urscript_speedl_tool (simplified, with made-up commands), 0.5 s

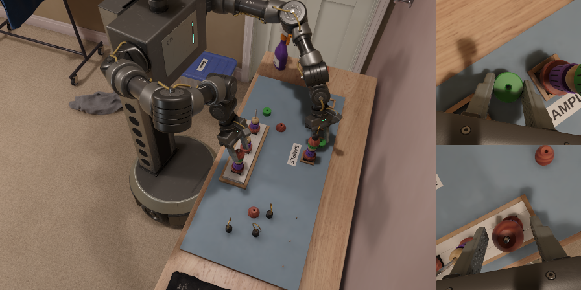R 80 1068 751, 30 93 -22, -59 0 -81, 55. L 413 1174 880, 17 91 -39, -91 0 -41, 35. Camera 1236, 0 81 59, 100 0 0

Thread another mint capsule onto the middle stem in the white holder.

right: speedl(in_tool([0.089, 0.080, 0.074, 0.07, -0.10, -0.20]), a=5)
right: rq_move(126)
left: speedl(in_tool([-0.012, 0.177, -0.154, 0.01, 0.00, -0.05]), a=5)
left: rq_move(185)
